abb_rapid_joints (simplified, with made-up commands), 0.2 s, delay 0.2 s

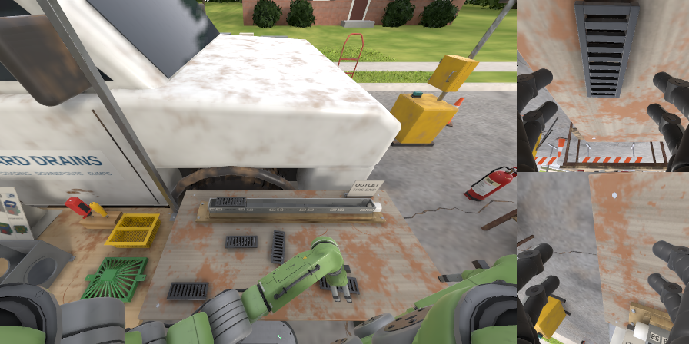R joints 71 -21 63 81 41 -118 -120, 237 -641 1041, 16 -42 -89, 5 91 -42, 95, tips 19 -55 147, 18 56 147, -18 56 147, -18 -55 147. L joints -61 -2 49 50 42 -90 -100, 283 -308 908, -6 -45 -89, 99 -12 0, 96, tips 18 56 147, 18 -56 147, -18 -56 147, -18 56 147. Torso joints 803. Base. Head 0 45. Camera 113 -3 1652, 71 0 -71, 0 -100 0
T_ROB_R: MoveAbsJ [70.9,-20.7,62.7,81.1,40.6,-118.4,-119.9], v10, fine, tool0;
T_ROB_R: g_MoveTo 95.0;
T_ROB_R: Set_thumb [18.7,-55.4,146.9];
T_ROB_R: Set_index [18.4,55.6,146.6];
T_ROB_R: Set_middle [-18.4,55.9,146.9];
T_ROB_R: Set_ring [-18.4,-55.5,146.8];
T_ROB_L: MoveAbsJ [-61.2,-2.4,49.2,50.1,42.3,-89.7,-100.3], v10, fine, tool0;
T_ROB_L: g_MoveTo 95.9;
T_ROB_L: Set_thumb [18.0,55.8,146.6];
T_ROB_L: Set_index [18.4,-56.1,146.7];
T_ROB_L: Set_middle [-18.4,-56.4,146.6];
T_ROB_L: Set_ring [-18.4,56.3,146.7];
Set_torso [802.7];
Set_base [0.0,0.0,0.0];
Set_head [0.0,45.0];

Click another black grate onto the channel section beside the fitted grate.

T_ROB_R: MoveAbsJ [70.9,-20.6,62.6,81.0,40.6,-118.4,-119.9], v10, fine, tool0;
T_ROB_R: g_MoveTo 95.7;
T_ROB_R: Set_thumb [18.6,-56.1,147.0];
T_ROB_R: Set_index [18.4,55.9,146.6];
T_ROB_R: Set_middle [-18.4,56.2,146.8];
T_ROB_R: Set_ring [-18.4,-55.8,146.7];
T_ROB_L: MoveAbsJ [-61.8,1.5,44.8,47.0,40.6,-84.9,-102.6], v100, fine, tool0;
T_ROB_L: g_MoveTo 74.4;
T_ROB_L: Set_thumb [18.0,45.3,146.5];
T_ROB_L: Set_index [18.4,-43.3,146.7];
T_ROB_L: Set_middle [-18.4,-43.5,146.6];
T_ROB_L: Set_ring [-18.4,43.7,146.7];
Set_base [0.0,0.1,0.0];
Set_head [0.1,45.0];
